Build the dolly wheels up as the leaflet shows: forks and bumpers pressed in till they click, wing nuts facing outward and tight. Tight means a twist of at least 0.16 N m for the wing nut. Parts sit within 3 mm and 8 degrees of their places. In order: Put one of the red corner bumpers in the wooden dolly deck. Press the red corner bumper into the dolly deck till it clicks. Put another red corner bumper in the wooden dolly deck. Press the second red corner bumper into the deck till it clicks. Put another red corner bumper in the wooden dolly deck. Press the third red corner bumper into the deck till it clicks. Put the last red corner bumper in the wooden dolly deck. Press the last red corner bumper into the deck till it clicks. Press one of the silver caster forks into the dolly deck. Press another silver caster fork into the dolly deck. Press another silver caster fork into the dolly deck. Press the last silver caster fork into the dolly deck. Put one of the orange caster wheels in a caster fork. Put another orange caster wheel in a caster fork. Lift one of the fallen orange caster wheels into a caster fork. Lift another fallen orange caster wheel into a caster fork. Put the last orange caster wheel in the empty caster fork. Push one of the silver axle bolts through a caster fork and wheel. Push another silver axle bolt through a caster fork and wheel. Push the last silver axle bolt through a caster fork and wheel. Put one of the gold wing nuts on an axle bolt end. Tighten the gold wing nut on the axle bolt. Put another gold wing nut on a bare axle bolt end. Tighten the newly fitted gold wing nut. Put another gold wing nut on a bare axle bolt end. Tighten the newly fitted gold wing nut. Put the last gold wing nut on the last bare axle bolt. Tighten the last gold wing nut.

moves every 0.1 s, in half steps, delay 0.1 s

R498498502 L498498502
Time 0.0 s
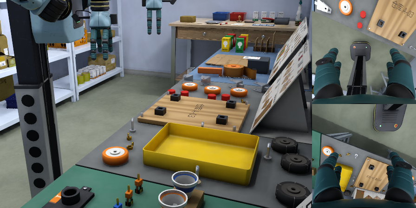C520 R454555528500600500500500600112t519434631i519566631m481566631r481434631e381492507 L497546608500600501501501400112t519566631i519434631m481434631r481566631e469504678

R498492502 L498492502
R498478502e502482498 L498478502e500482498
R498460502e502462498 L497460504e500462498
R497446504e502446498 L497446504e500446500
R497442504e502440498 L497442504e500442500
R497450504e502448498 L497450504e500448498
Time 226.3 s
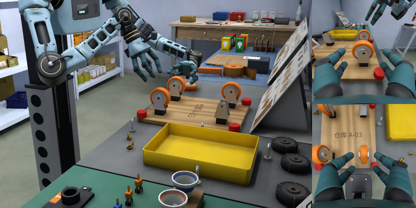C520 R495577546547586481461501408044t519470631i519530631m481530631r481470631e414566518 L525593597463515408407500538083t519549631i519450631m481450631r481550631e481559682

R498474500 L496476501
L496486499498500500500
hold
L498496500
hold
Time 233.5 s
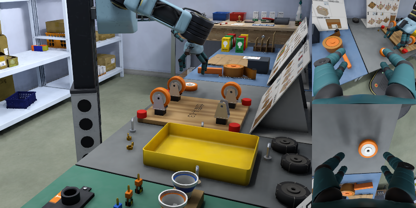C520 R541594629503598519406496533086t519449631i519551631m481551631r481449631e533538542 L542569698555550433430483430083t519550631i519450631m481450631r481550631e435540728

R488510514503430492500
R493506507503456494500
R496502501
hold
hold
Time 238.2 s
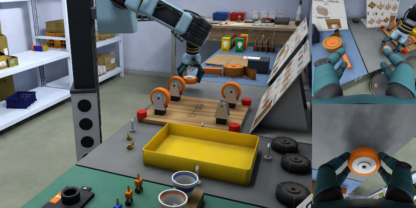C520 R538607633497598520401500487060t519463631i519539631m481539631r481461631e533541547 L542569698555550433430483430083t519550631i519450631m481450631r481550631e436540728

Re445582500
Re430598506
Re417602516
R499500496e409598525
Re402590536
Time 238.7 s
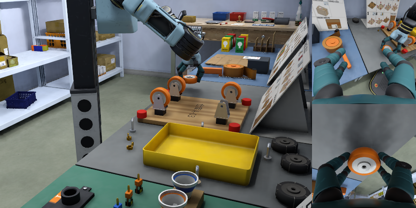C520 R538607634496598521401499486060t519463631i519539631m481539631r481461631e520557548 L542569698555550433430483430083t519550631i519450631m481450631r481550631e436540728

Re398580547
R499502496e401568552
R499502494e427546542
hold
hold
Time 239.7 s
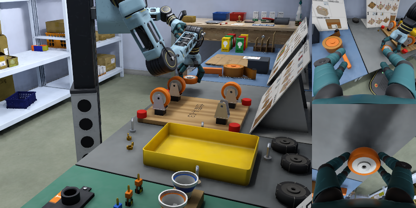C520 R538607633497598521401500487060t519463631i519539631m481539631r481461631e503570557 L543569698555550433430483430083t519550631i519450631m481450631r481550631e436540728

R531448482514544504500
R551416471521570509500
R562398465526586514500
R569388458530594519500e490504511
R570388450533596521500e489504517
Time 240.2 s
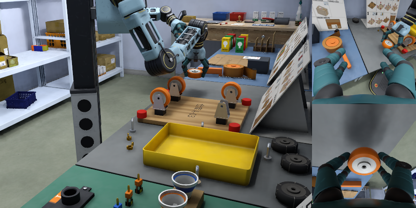C520 R544597631501596529401496517060t519463631i519539631m481539631r481461631e502570555 L542569698555550433430483430083t519550631i519450631m481450631r481550631e436540728

R569394433535596525500e486506514
R565406415538596530500e485506504
R558424394539594534500e489504468
R553440378541592537500e493502428
R545456365543590539500e489498395
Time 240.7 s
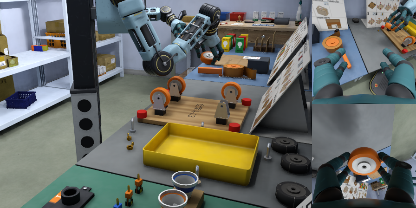C520 R558577618510587548433470568060t519463631i519539631m481539631r481461631e500571556 L542569698555550433430483430083t519550631i519450631m481450631r481550631e436540728

R537464360544586543500e476500403
R530476357546582545500e461502421
R526484354549580550500e453502436
R522492354551578552500
R518498351552574556500e454502457
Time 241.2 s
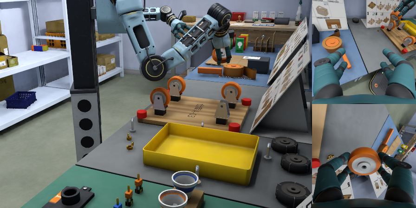C520 R566570590520573565498434575060t519463631i519539631m481539631r481461631e493572538 L542569698555550433430483430083t519550631i519450631m481450631r481550631e436540728

R514502350552572558500e460500460
R512508350554568561500e467498461
R506510351555564563500e469492453
R502512351559560565500e476490458
R494516353559556567500e473484449
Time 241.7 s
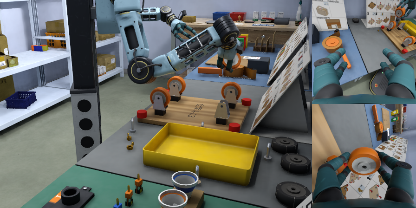C520 R569570564527558577550424541060t519463631i519539631m481539631r481461631e487572531 L542569698555550433430483430083t519550631i519450631m481450631r481550631e436540728

R486522354561554568500e473484451
R470530360562550570500e467482451
R453538366564546572500e457482451
R436546375566540575500e450480454
R426550388564536572500e446478454
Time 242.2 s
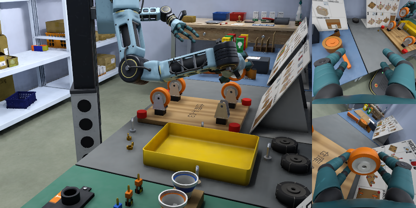C520 R567574537533539586586451488060t519463631i519539631m481539631r481461631e481569522 L543569698555550433430483430083t519550631i519450631m481450631r481550631e436540728

R431546409555528563500e455480463
R444538431543520551500e469486475
R462526458527512532500
hold
hold
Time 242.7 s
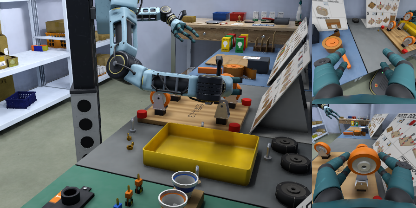C520 R555582519538521590592497462060t519463631i519539631m481539631r481461631e473565515 L542569698555550433430483430083t519550631i519450631m481450631r481550631e436540728

hold
hold
hold
hold
R499516504
R499534506500498500500
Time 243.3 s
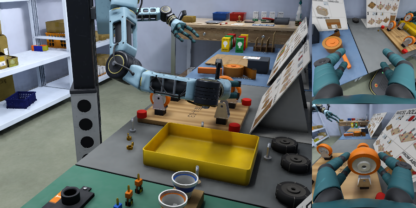C520 R554583518538521590592501461060t519463631i519539631m481539631r481461631e473565515 L543569698555550433430483430083t519550631i519450631m481450631r481550631e436540728

R501550508
R501552508
R499540506
hold
hold
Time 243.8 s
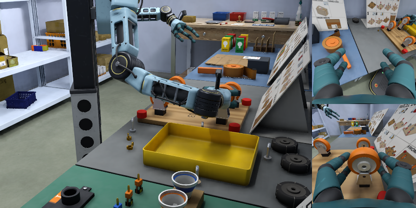C520 R555591520537520591592501462060t519463631i519539631m481539631r481461631e475566516 L543569698555550433430483430083t519550631i519450631m481450631r481550631e436540728

R498500502
hold
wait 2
R498502500
R498506500500498500500
R500510500
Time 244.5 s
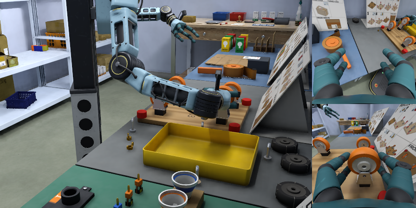C520 R555592520537521590592501462060t519463631i519539631m481539631r481461631e475566516 L543569698555550433430483430083t519550631i519450631m481450631r481550631e436540728

R500510500t499513499i501480498m501478496r501521497
R498508500i501480498m501478496r501521497
Ri501480497m501478496r501521496
Ri501480497m501478496r501521496
Ri501480497m501479496r501521496
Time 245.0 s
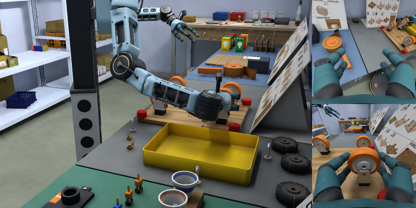C520 R555593520537521591593501462060t519462631i519539631m481539631r481461631e476566516 L543569698555550433430483430083t519550631i519450631m481450631r481550631e436540728

R498500500i501480497m501479496r501521496
Ri501480497m501478496r501521496
Ri501480497m501478496r501521496
R498502500i501480498m501478497r501521497
R498514500i501480497m501478496r501521497
R498528500
R498534500i501480497m501478496r501521497
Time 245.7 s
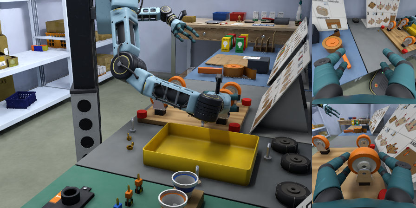C520 R555595520537521591593501462060t519463631i519539631m481539631r481461631e476566516 L542569698555550433430483430083t519550631i519450631m481450631r481550631e436540728

R498532500
hold
hold
hold
hold
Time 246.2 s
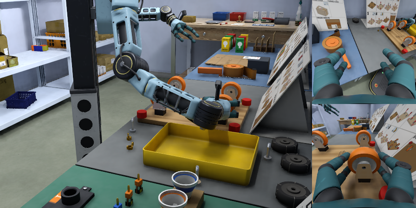C520 R555599520537520591593501462060t519463631i519539631m481539631r481461631e478566516 L542569698555550433430483430083t519550631i519450631m481450631r481550631e436540728

R498502500
hold
Rt500510499i501484498m501483498r501516498
Rt500503500i500495500m500494500r500505500
Rt500499500i500501500m500501500r500499500
Rt500497500i500503500m500503500r500497500
Rt500497500i500503500m500503500r500497500
hold
Rt500498500m500501500r500498500
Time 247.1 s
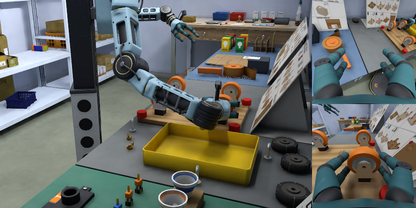C520 R555600520537521591593501462067t519459631i519542631m481542631r481458631e478566516 L542569698555550433430483430083t519550631i519450631m481450631r481550631e436540728

Ri500501500r500499500
Ri500499500
Ri500499500
hold
Rt500501500
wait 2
Rt500492500i500508500m500508500r500492500
hold
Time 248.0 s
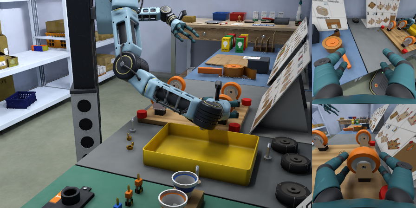C520 R555600520537521591593501462068t519458631i519542631m481543631r481457631e478566516 L542569698555550433430483430083t519550631i519450631m481450631r481550631e436540728

Rm500507500
Rm500503500r500497500
hold
hold
R496500497
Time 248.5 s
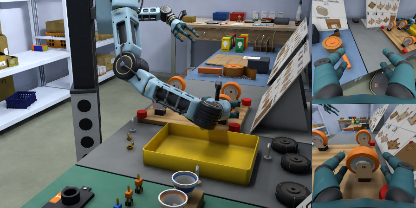C520 R555600520537521591593501462083t519450631i519550631m481550631r481450631e478566516 L543569698555550433430483430083t519550631i519450631m481450631r481550631e436540728

R495500491
R491500482
R487498476
R484498469
R482498461
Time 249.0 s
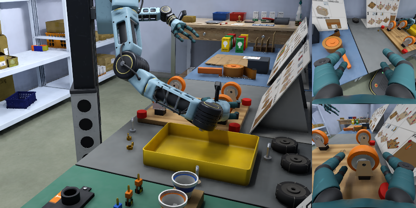C520 R554600517537521591593501462084t519450631i519550631m481550631r481450631e479565515 L543569698555550433430483430083t519550631i519450631m481450631r481550631e436540728

R479490452
R474478444e501470464
R475474448e495468463
R481480463e494476471
hold
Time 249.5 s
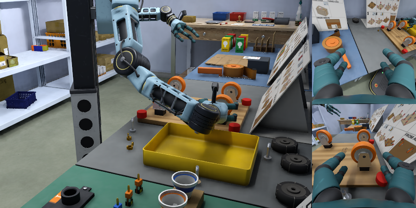C520 R550597508537521591593501462084t519450631i519550631m481550631r481450631e479560509 L543569698555550433430483430083t519550631i519450631m481450631r481550631e436540728

hold
hold
hold
R490496472481500507500t500506500i500495500m500494500r500506500
R478492442461500514500t500512500i500489500m500488500r500512500
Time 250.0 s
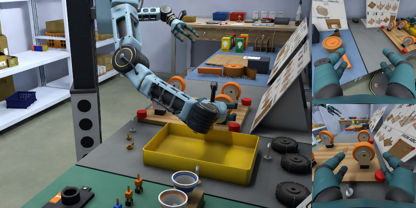C520 R549596506537521591593501462084t519450631i519550631m481550631r481450631e479560508 L543569698555550433430483430083t519550631i519450631m481450631r481550631e436540728

R467488410438500525500t500512500i500489500r500512500
R458486391423500531500t500512500i500489500m500488500r500512500
R456484378414500534500t500512500i500489500m500488500r500512500
R456482374410500535500t500512500i500488500m500488500r500512500
R456484374410500537500t500512500i500488500m500488500r500512500
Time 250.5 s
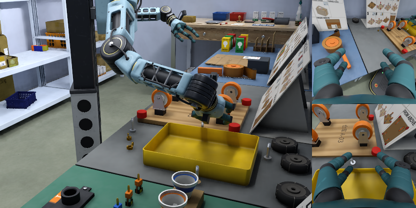C520 R542596488529563572592500462051t519468631i519535631m481534631r481466631e471552500 L542569698555550433430483430083t519550631i519450631m481450631r481550631e436540728

R456484374408500537500t500511500i500488500m500488500r500512500
R456486374407498539500t500505500i500489500m500494500r500507500
R456486374407498539500t500504500i500494500m500494500r500505500
R456488374407498539500i500498499m500498499
R456488374408500537500t500508498i500491497m500489497r500510497
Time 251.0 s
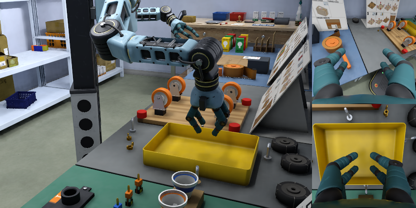C520 R534594462508597522593501462025t519479631i519521631m481522631r481478631e465539493 L542569698555550433430483430083t519550631i519450631m481450631r481550631e436540728

R456490374408500537500t500501500i500498500m500498500r500501500e495452481
R458490378410500537500t500506498i500489497m500490497r500510497
R463492395421498531500t500497501i500502501m500503501r500498501
R472494419438498525500
R481496449459500514500
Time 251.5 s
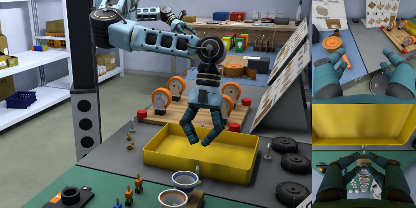C520 R525593438485593466593501462015t519484630i519515630m481515630r481485630e465530489 L542569698555550433430483430083t519550631i519450631m481450631r481550631e436540728

R488498474478500509500
hold
hold
hold
hold
hold
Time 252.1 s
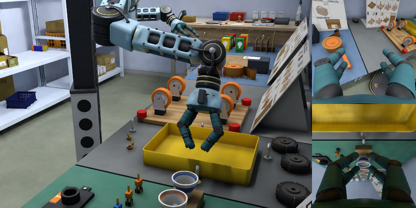C520 R524592433481587454593501463021t519481631i519519631m481519631r481481631e466529488 L542569698555550433430483430083t519550631i519450631m481450631r481550631e436540728

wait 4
R498532502
R496560501498502498500
R494578497
R495574493
R495554493
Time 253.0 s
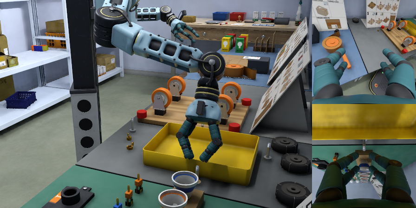C520 R523601432480586453592500462021t519481631i519519631m481519631r481481631e467530489 L542569698555550433430483430083t519550631i519450631m481450631r481550631e436540728

R497536495
hold
hold
R498502500
hold
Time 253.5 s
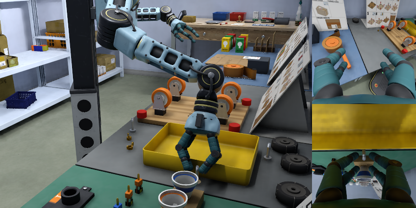C520 R523607431481586453592500462021t519481631i519519631m481519631r481481631e470531489 L542569698555550433430483430083t519550631i519450631m481450631r481550631e436540728

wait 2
R501470506
R502444512
R504420517
R503416519
R502434512
